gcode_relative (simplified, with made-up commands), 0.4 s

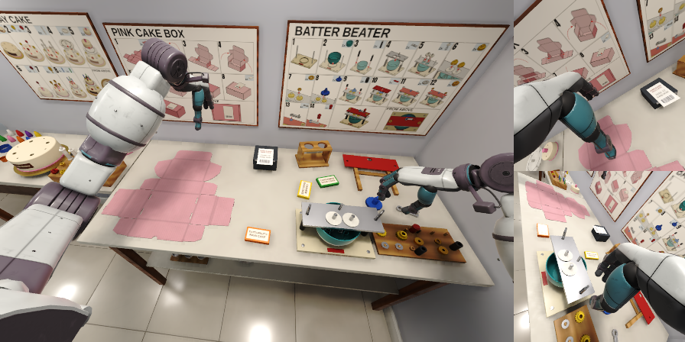R 507 -377 234, 1 1 -100, 70 71 1, 46, tips 22 24 153, 33 93 155, 9 88 154. L 743 286 348, 0 0 -100, -100 0 0, 119, tips 21 13 152, 30 -130 154, 6 -130 154. Base. Camera 105 9 749, 68 8 -73, 12 -99 0

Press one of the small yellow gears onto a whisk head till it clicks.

T1 G91 G1 X5.9 Y-36.5 Z-28.1 A-0.3 B0.1 C-10.3 S38.6
T1 M100 (thumb) 0.0 6.1 -0.5
T1 M100 (index) 0.0 -2.6 0.0
T1 M100 (middle) 0.5 -1.2 -0.5
